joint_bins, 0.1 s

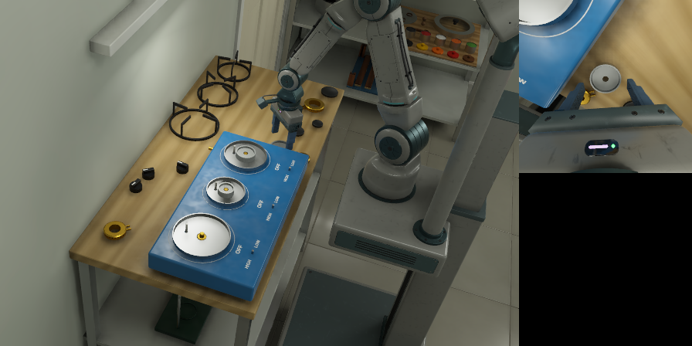R joints 23 21 7 135 -5 25 -56, 395 -97 56, 0 1 -100, 70 -72 0, 79. Torso joints 538. Base. Camera 142 1412 1246, 15 -74 -66, -95 -29 11

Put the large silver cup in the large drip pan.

128 128 128 128 128 128 128 183 128 128 128 128
